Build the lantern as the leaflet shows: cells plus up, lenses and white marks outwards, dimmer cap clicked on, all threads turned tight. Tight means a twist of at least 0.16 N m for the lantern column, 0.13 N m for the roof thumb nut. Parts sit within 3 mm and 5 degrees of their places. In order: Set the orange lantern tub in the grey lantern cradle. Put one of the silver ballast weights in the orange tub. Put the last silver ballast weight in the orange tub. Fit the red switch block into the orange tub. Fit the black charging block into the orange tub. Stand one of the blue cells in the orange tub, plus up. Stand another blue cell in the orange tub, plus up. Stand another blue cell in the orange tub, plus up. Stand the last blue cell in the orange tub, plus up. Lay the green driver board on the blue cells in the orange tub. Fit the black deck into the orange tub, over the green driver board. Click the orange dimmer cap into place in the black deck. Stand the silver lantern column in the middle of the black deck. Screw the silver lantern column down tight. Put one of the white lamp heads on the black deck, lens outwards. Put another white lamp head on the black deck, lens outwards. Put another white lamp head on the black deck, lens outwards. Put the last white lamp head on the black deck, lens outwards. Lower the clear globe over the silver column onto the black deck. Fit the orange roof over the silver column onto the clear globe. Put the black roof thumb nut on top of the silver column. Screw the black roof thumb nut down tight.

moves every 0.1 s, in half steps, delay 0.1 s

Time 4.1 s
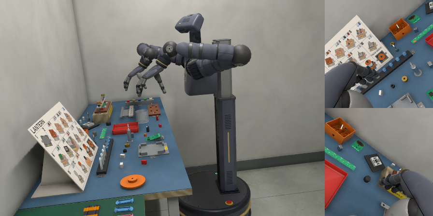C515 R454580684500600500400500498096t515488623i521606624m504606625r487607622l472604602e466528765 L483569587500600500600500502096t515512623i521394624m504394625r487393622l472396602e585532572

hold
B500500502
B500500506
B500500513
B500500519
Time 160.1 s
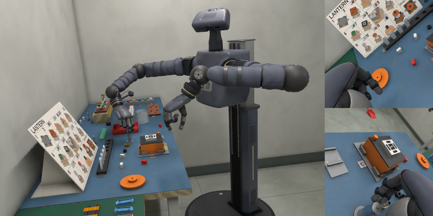C515 R447620606500600500557500418015t515531624i524562625m506561625r490540566l478539560e461556694 L506589513499600500600501499015t515474625i515432625m506457574r490460566l479461560e607546487

Rt500503498m500499499
R500502500t501509497i499497498m500497498r500501498l501500498
Rt501515495i499495498m500496497r500500497
Rt501511497i499496498m500497498r500500497l501500497
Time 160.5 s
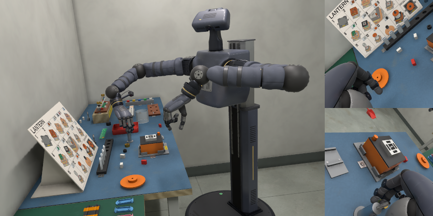C515 R447621606500600500557500418013t515532624i524561625m506559625r490540565l479539559e461556694 L506589513499600500600501499015t515474625i515432625m506457574r490460566l479461560e607546487

R500498500i499495499m500496499r500500497
R500492500r500500497l501500498
R500486500r500500497l500500498
R500478500i499494498m500495498r500500497l500500498
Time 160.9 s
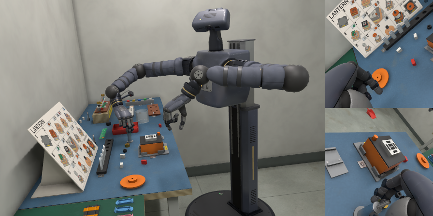C515 R447620606500600500557500418013t515533623i524561625m506560625r490540561l479539556e461556694 L506589513499600500600501499015t515474625i515432625m506457574r490460566l479461560e607546487

R500468500
R500452500r500501497l500501498
R504440495t501512497i499493498m499494497l500501498
R524440473l500501498e497468487
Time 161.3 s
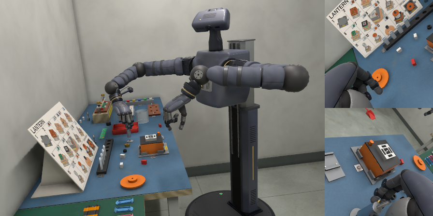C515 R447613606500600500557500418013t515533623i524561625m507559625r490540558l479540554e461553695 L506589513499600500600501499015t515474625i515432625m506457574r490460566l479461560e607546487

R546446450r499501499e493466471 Le500502500
R560458433m500495498l500501499e490472458
R564466425e489478450
R567478428r500502499e490484446
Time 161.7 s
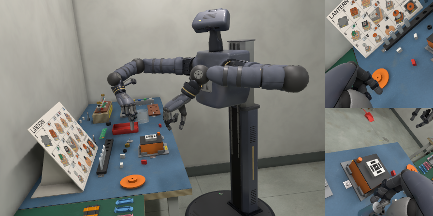C515 R457601594500600500557500418012t515533624i524561625m506559625r490541557l478541551e459546687 L506589513499600500600501499015t515474625i515432625m506457574r490460566l479461560e607546487

R565480427e493480442
R564486428e495480437
R563494433e497488438
R550504445e499492448
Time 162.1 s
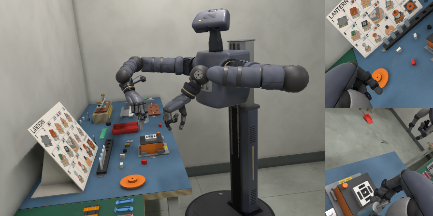C515 R471597579500600500557500418012t515533624i524561625m506559625r490543556l478542551e458542673 L506589513499600500600501499015t515474625i515432625m506457574r490460566l479461560e607547487

R536512462498500499500
R518518481
R508520494
R501512498
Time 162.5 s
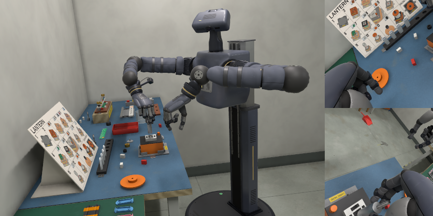C515 R477600571501600500557500418012t515533624i524561625m506559625r490543556l478542551e458542668 L506589513499600500600501499015t515474625i515432625m506457574r490460566l479461560e607547487

hold
hold
R500500500
R499504502498498499500
R497508500
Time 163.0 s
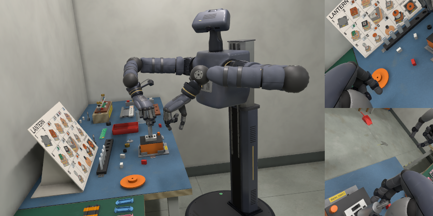C515 R477601571501600500557499418012t515533624i524561625m506559625r490543556l478542551e457544668 L506589513499600500600501499015t515474625i515432625m506457574r490460566l479461560e607547487

R498510499
hold
R500504500
R500504500
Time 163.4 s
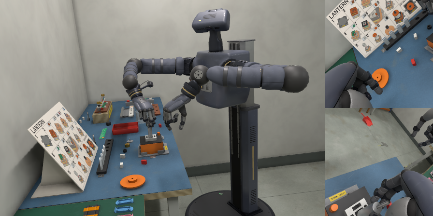C515 R477603571501600499558499418012t515533624i524561625m506559625r490543556l478542551e457545667 L506589513499600500600501499015t515474625i515432625m506457574r490460566l479461560e607547487

R500506500
R500506500
R500508500
R500510500
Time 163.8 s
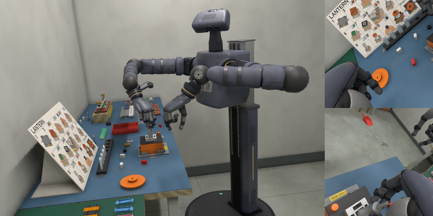C515 R477604571501600499558499418012t515533624i524561625m506559625r490543556l478542551e457546667 L506589513499600500600501499015t515474625i515432625m506457574r490460566l479461560e607547487

R500508500
R500504500498500499500
hold
hold
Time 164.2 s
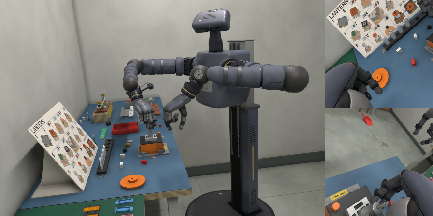C515 R477606571502600499558498418012t515533624i524560625m506559625r490543556l478542551e457547668 L506589513499600500600501499015t515474625i515432625m506457574r490460566l479461560e607547487

R500504500502514501500t502513496i498492497
R502504501503532503500t502514496m500494498e504460508
R503504500503546503500t503514495e508436506
R502504501502554501500
